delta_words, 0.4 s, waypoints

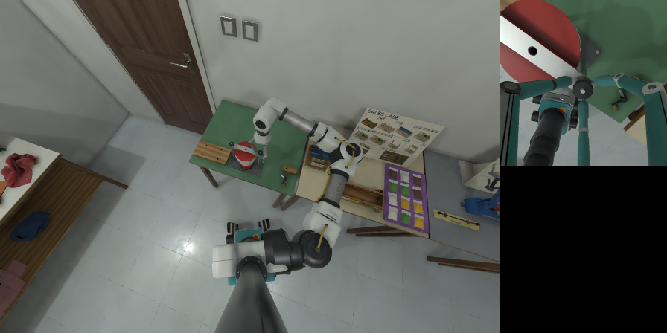R 57 843 449, 0 100 0, 98 0 -21, 37, tips 0 -25 200, 22 12 199, -21 12 199. Base. Camera 1077, 0 92 39, 100 0 0

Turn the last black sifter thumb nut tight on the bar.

R down 1 ccw 66 close 1t500500500i499500500m500500500 B500500500
